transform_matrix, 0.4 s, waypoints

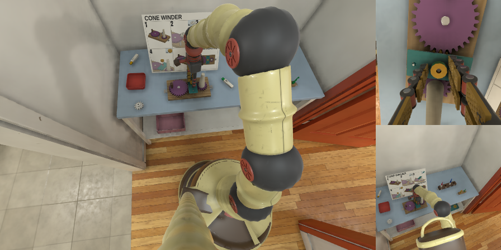R 559 307 74, -1 0 -100, 86 51 -1, 35. Camera 31 208 787, 35 8 -93, 23 -97 0
matrix: -0.506 0.863 -0.008 0.559 0.863 0.506 0.001 0.307 0.005 -0.006 -1.000 0.074; gripper: 0.035

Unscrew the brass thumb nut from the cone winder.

matrix: 0.370 0.929 -0.001 0.559 0.929 -0.370 0.001 0.307 0.001 -0.001 -1.000 0.073
